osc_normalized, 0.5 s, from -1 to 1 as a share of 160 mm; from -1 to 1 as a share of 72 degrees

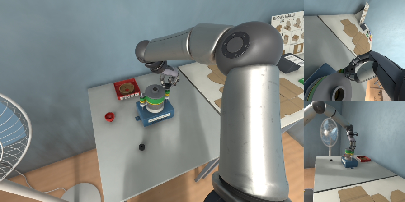R 529 -274 173, 0 0 -100, -8 -100 0, 19, tips 12 21 105, 20 53 105, 5 54 105, -8 37 47. Base. Head -22 48. Camera 125 -31 581, 62 -26 -74, -38 -92 0

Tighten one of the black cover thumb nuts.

[0.002, 0.004, 0.000, -0.002, -0.001, -0.258, 0.89, 0.000, 0.000, 0.000, 0.000, 0.000, 0.000, -0.001, -0.007, -0.006, 0.000, 0.000, 0.000, 0.000, 0.000, 0.000, 0.000, 0.000]
